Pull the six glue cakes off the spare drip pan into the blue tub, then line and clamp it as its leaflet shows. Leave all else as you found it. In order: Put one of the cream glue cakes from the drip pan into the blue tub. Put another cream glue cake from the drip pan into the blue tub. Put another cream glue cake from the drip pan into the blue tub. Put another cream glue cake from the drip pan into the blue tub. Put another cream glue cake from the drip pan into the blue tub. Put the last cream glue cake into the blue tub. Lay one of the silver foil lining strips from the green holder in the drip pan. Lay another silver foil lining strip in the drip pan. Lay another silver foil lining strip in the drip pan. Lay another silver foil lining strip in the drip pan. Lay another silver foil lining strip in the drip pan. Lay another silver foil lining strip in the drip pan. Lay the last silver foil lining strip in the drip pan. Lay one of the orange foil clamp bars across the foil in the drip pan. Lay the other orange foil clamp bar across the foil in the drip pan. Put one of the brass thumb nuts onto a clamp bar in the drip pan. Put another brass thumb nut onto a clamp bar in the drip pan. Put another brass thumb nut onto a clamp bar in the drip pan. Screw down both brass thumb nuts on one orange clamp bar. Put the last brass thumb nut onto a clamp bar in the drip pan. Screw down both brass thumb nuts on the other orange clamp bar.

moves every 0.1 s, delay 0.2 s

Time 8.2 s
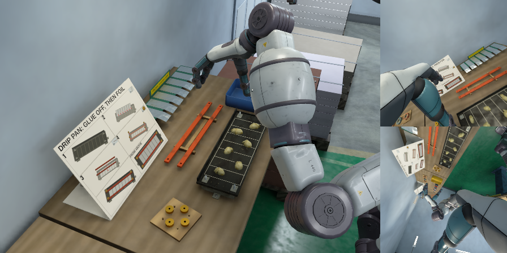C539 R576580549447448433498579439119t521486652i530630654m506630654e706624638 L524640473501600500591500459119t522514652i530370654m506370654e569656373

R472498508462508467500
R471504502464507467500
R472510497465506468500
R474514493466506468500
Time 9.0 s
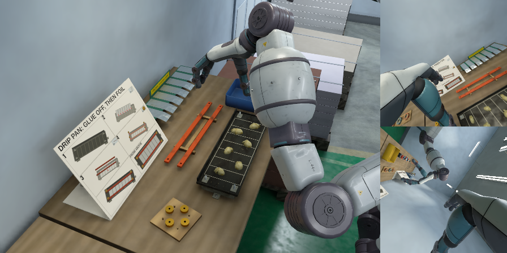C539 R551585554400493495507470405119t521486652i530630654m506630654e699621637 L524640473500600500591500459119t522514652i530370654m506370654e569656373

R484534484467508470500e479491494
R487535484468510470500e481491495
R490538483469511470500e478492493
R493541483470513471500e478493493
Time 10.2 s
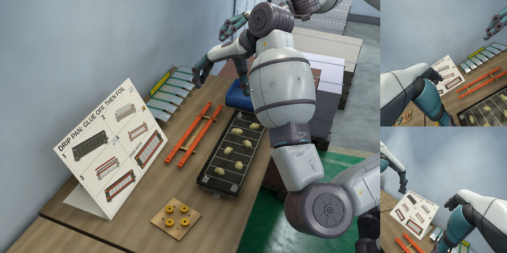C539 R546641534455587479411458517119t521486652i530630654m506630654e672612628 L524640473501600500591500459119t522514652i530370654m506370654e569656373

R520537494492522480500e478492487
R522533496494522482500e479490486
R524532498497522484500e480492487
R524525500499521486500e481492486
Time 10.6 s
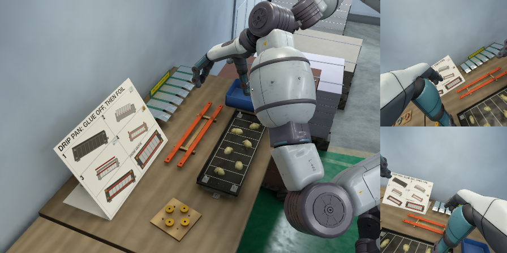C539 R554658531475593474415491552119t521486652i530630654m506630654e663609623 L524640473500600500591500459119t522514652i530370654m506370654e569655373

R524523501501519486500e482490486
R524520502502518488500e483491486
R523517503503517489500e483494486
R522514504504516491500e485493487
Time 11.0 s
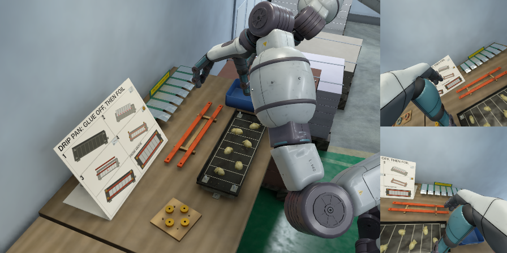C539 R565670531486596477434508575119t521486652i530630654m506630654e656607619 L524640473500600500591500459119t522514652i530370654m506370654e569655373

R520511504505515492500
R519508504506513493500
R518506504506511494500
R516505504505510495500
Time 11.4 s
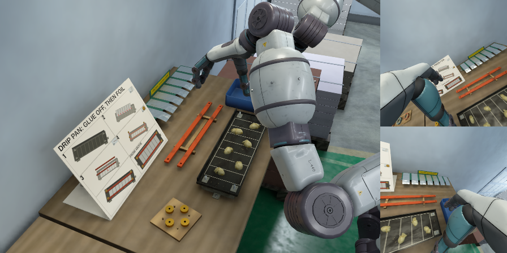C539 R575676533493599484456511589119t521486652i530630654m506630654e650604614 L524640473501600500591500459119t522514652i530370654m506370654e569656373

R513504504505509496500
R511503504505507496500
R509502503504506497500
R507501502503504498500
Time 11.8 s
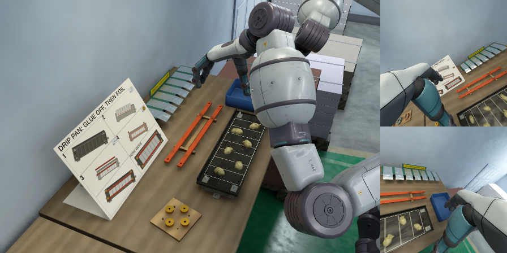C539 R582678536498600492470507595119t521486652i530630654m506630654e647603611 L524640473500600500591500459119t522514652i530370654m506370654e569656373

R506501501503503498500
R503500501
R501500501
hold
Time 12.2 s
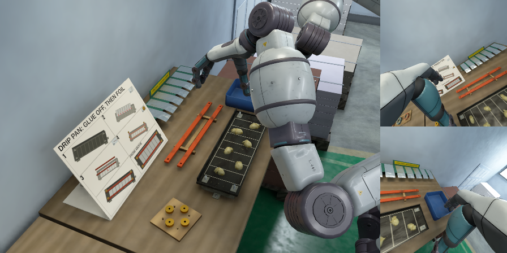C539 R585678537500600496476504597119t521486652i530630654m506630654e645603610 L524640473500600500591500459119t522514652i530370654m506370654e569656373

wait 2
Ri499500500m500498500
Ri497500500m500476498
Ri494500500m500447482
Ri493500499m502433454
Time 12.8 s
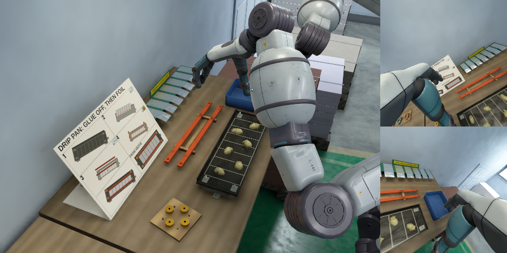C539 R585678537501600497476504597119t521486652i529630654m506629654e645603610 L524640473500600500591500459119t522514652i530370654m506370654e569656373

Rm503452449
Rm502479463
hold
Rm500498492
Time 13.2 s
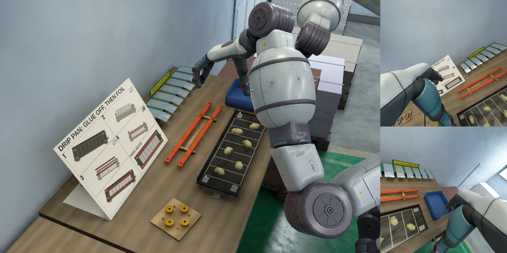C539 R585678537501600497476504597085t521486652i522626654m508557606e645603610 L524640473500600500591500459119t522514652i530370654m506370654e569656373

Ri499499500m500499494
R495513499500501500500t500503501i499496501e495492493 L500509490501504501500t500497501i500503501m500504500
R488534498t500507501i500493500e488483484 L501522474501511501500t500493501i500507501m500507500
R483547497t500510501i500493499 L501532461502515501500t500490501i500510501m500510500
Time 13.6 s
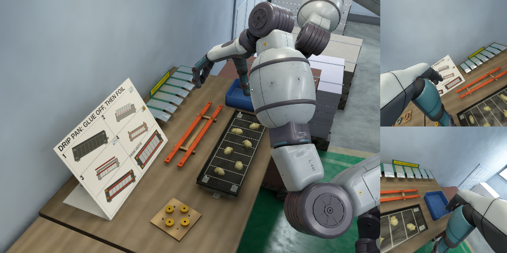C539 R585679537501600496476504597082t521486652i521623655m508554594e645603610 L524640473500600501591500459119t522514652i530370654m506370654e569656373

R482549496t500511500i500492499e481513487 L500534457503516502500t500489500i500510500m500511500
R482550498t500510500i500492499e481517487 L500533459503516502500t499490500i500510500m500511500
R483549500t500510500i500491500e481524487 L501533462503516502500t499490500i500510500m500511500
R488538500t500511500i500490495 L501533463503515501500t500490500i500510500m500511500
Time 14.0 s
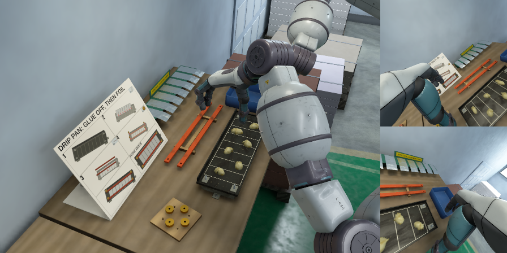C539 R577699536501600497477504597065t522498653i521613655m508554593e638603603 L524654457498600503580504440098t522501653i530383655m506382654e582661354

R495518500t500510499i501489490 L501532463503515501500t500489500i500511500m500511500
Rt500510493i502490485 L501529463503515501500t500488500i500511500m500511500
Rt502511485i503491486 L502530465502514501500t500489500i500511500m500511500e538458463
Rt502510482i502491491 L501530465502514501500t500490500i500511500m500511500e535448468
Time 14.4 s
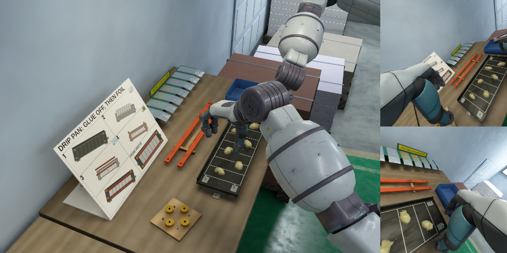C539 R573711536501600496477504597044t522511653i522598647m508554593e632610600 L524668441497600508564508424072t521489653i530396655m506396654e601657332

Ri501497496 L500531463503515502500t500491500i500511500m500511500e530443476
Rt500505494i500498499 L499533462503515502500t500491500i500506500m500506500
Rt500504498i500497500 L499535461503515501500t500491500i500506500m500505500
L498531460503515502500t500499500m500502500
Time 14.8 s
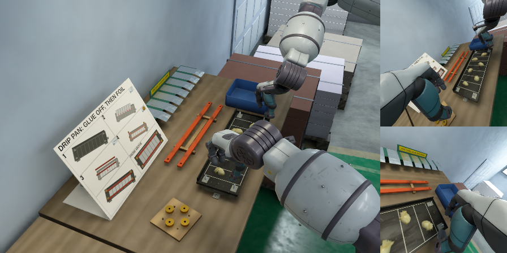C539 R574711536501600496477504597028t524523634i525589635m508554593e632610600 L525681425496599511545512412046t521476653i530410655m506410655e616637318

Rt500502500 L499533460503516502500t501490498i500512498m500506499
Rt500503500i500499500 L500530464502514501500t500499500i500501500m500502500
Rt500501500i500498500 L500519478501508500500t500496499i500502499
Rt501504499i501495499m500500498 Lt500502501i500495501
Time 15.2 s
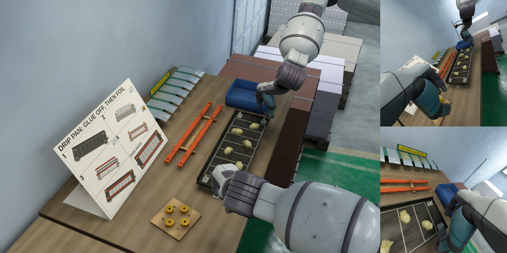C539 R574711536501600496477504597023t524527633i525586635m508554593e632611600 L524695409496599517524517404031t522468653i530419654m506415654e622622316

Rt500502500i500500499m501500500
Rt500503499i500499499
Rt500501500i500503500m500500501
hold
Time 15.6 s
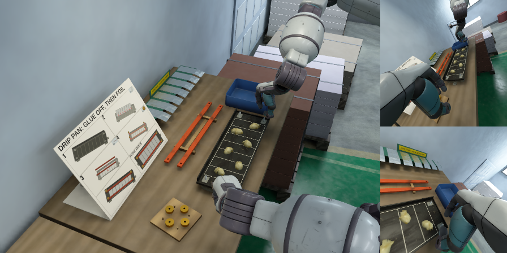C539 R573711536501600496477504597018t524530633i526584635m509554592e632611600 L524698405496598517520518404034t521469653i530415655m506415654e622623316

hold
hold
hold
hold
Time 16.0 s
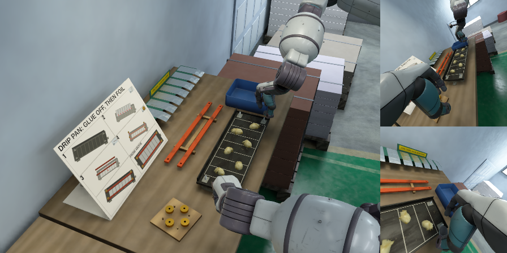C539 R573711536501600496477504597018t524531633i526586635m508554593e632611600 L524698405497598517520517403034t521469653i530415655m506415654e622623316

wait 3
R487504498
R477510495
R482522496e487512487
R493531498e491516492
R499533500e494519496
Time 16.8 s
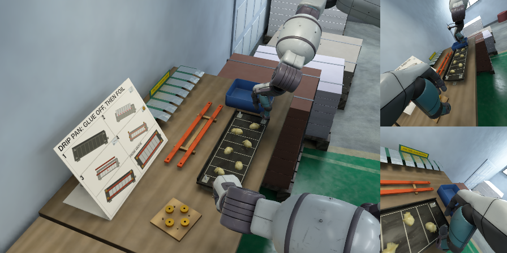C539 R569713535501600496477504597018t524531633i526586635m508554593e630613598 L525698405497599517520517403034t521469653i530415655m506415654e622623316

R501531501e495519497
R501522501
R500514500
R501507500
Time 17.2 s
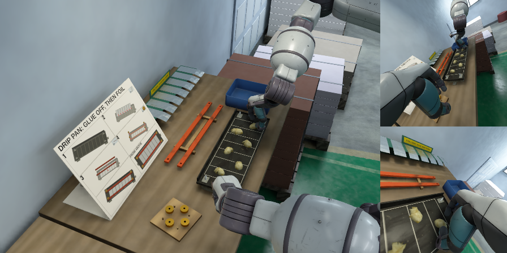C539 R567727535501600497477504597018t524531633i526586635m508554593e626620595 L524698405497599517520517403034t521469653i530415655m506415654e621624316

hold
R500503500i500498501
Ri500497501
hold
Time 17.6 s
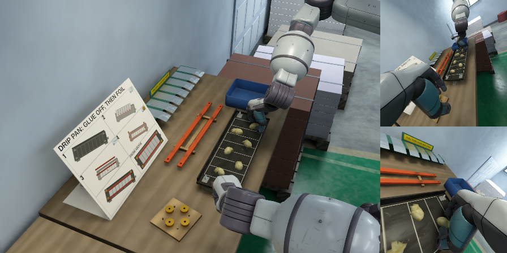C539 R567730535501600497477503597018t524531633i526585634m508554593e626622595 L524698405497598517520517403034t521469653i530415655m506415654e622624316

Ri500497502
Ri500497502
Ri500497502
Ri500497501
Ri500497501
Ri500497501
Ri500497501
Ri500497501
Ri500497501
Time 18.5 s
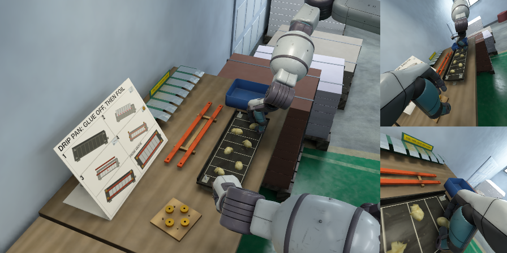C539 R567730535500600497477503597015t524531633i526578634m508554593e626623595 L524698405497598517520517403034t521469653i530415655m506415654e622624316

Ri500497501
Ri500497501
Ri500501501
Rt501508498i501495498m500500498
Rt501515495i502489495m500499496
Rt502520492i503483492
R500503500i503482491m500500496
Rt502519491i504480490m500500496
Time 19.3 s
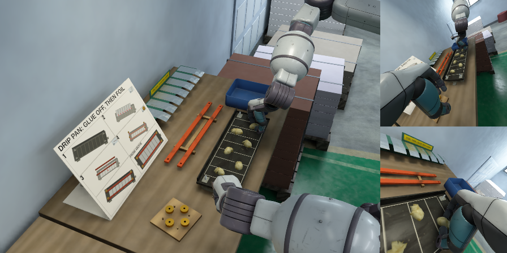C539 R567730535500600497477503597012t524533634i527577635m508554591e626623595 L524698405497598517520517403034t521469653i530415655m506415654e622624316

Ri504481491m500500496
Rm500500496
hold
R499503499501500500500t500516492i500484492m500500496
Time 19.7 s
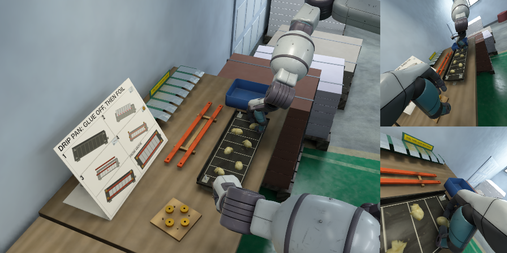C539 R567729535501600497477504597011t526533634i529576635m508554586e626622595 L524698405497598517520517403034t521469653i530415655m506415654e622624316

R499502497504500501500t499513494i499486494m500500496
R500501495506499501500t499511494i499488494m500501497
R501501494506499501500t501510495i501489495
R502501494506500501500t502508496m500502499
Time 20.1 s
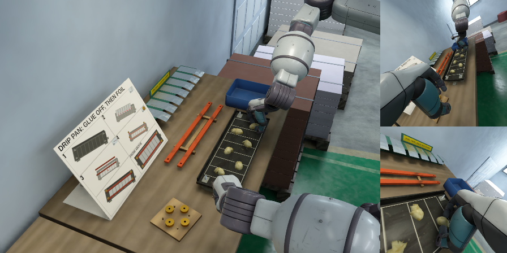C539 R567729534500600499478501597011t525534634i528577636m508554581e625622594 L524698405497598517520517403034t521469653i530415655m506415654e622624316

R502500494506500501500t502506497i502488495
R502500495505500501500t501505497i501489495
Rt501504498
hold
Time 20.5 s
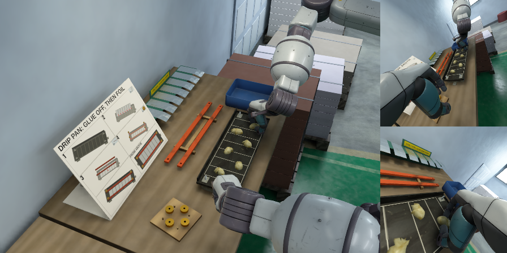C539 R567729534498600508477492597011t524535633i527579637m508556579e621622589 L524698406497599517520517403034t521469653i530415655m506415654e621624316

hold
R502500495502500500500t501503499
R502499494504500501500
R502499495504500501500
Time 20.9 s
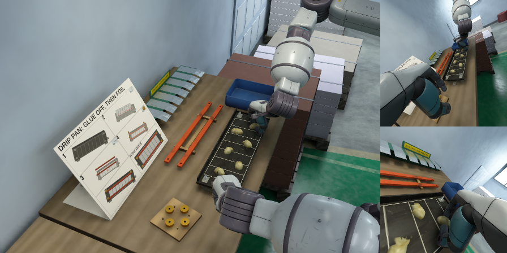C539 R567729534497599510477489597011t524536633i526579637m508556579e620622588 L524698406497599517520517403034t521469653i530415655m506415654e622624316

hold
hold
hold
R502499495502500500500e494497490
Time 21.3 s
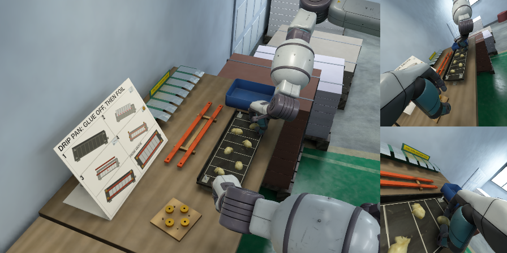C539 R567729534496599514478485596011t524536633i526579637m508556579e619622585 L524698406497599517520517403034t521469653i530415655m506415654e622624316

R502499494504500501500e492497487
R502499494504499501500
hold
hold
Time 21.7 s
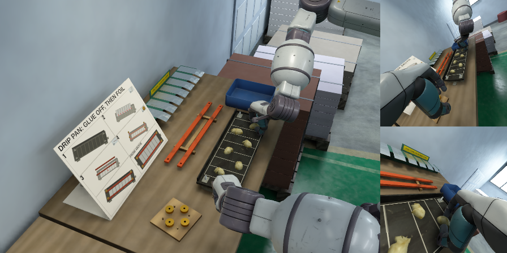C539 R567729533496599517478483596011t524536632i526579637m508556579e618621583 L524698406497599517520517403034t521469653i530415655m506415654e622624316

hold
R500498501
R500493500
R500482500
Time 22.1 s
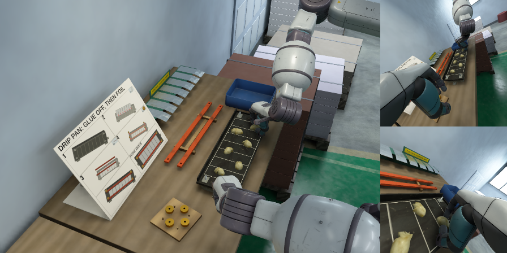C539 R567728532495598518477481595012t525534634i526577636m508556579e617621582 L524698405497598517520517403034t521469653i530415655m506415654e622623315

R500472502
R501471513500498500500e512477513
R502478524499495499500e519476522
R501488529498490498500
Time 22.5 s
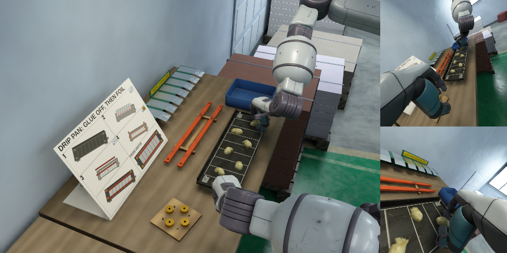C539 R567721533495598518477481595012t525534635i527576636m508556579e618617584 L524698405497598517520517403034t521469653i530415655m506415654e622623316

R501496528497484497500
R501500527497482497500
R501499526497482497500e531487530
R502500525497482497500e533488530
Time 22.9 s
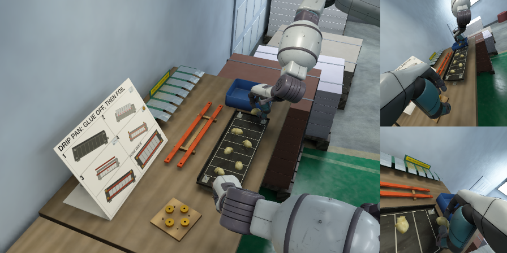C539 R568715543495599515462484591012t525534635i527576636m508556579e628609595 L524698405497598517520517404034t521469653i530415655m506415654e622623316

R501500525497482497500e538502536
R502501526496482497500e543511539
R501501528496482498500e545509537
R501500527496481498500e547514535
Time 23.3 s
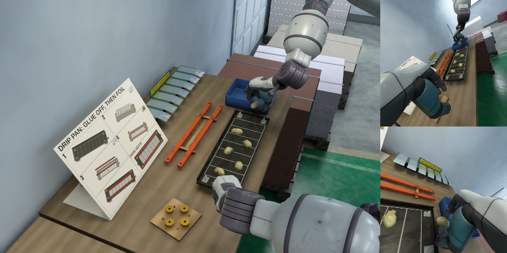C539 R568715554497599511438490578012t525534635i527576636m508556579e642606609 L524698405497598517520518404034t521469653i530415655m506415654e622623316

R502501526496481498500e546516531
R501499526496482498500e542507524
R501500525496482498500e543509523
R500500525496482498500e540514520
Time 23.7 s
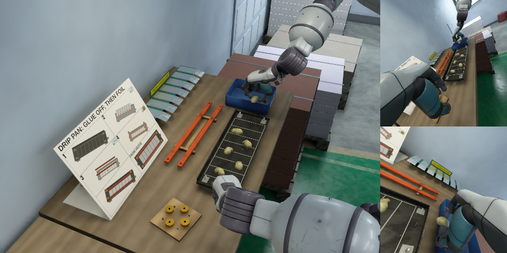C539 R569715565499600505419496558012t525534635i527576636m508556579e662611623 L524698406497598517520517404034t521469653i530415655m506415654e622623316

R501503526496483497500t498505497e535510516
R500508522497485498500e524508510
R499516517498489499500e517516508
R501531509498494499500e508527506
